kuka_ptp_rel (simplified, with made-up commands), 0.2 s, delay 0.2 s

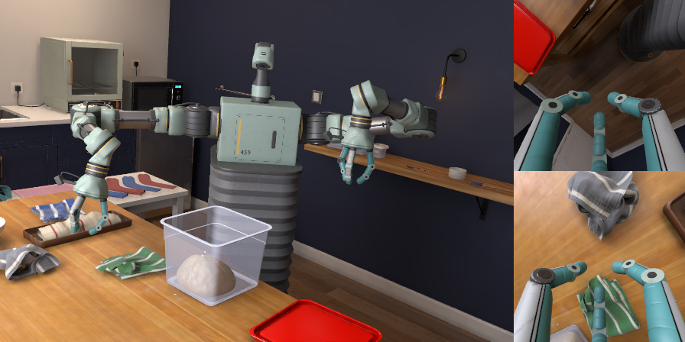R joints 90 81 -95 109 -137 93 27, 449 -515 1016, 25 -20 -95, -88 38 -30, 43, tips 0 -30 146, 26 15 146, -25 15 146. L joints 110 53 -83 116 -116 125 -130, 424 244 1199, 7 -5 -100, -88 -48 -4, 30, tips 0 23 146, 20 -12 147, -20 -11 147. Torso joints 444. Base. Camera 1849 -193 1579, -96 11 -25, 9 99 9

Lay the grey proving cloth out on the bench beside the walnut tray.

R: PTP_REL {A1 -2.97, A2 0.58, A3 -0.50, A4 0.22, A5 -3.19, A6 -5.24, A7 7.55}
R: GRIP(41.1)
R: SET_middle({middle_x 0.0, middle_y 0.9, middle_z 0.3})
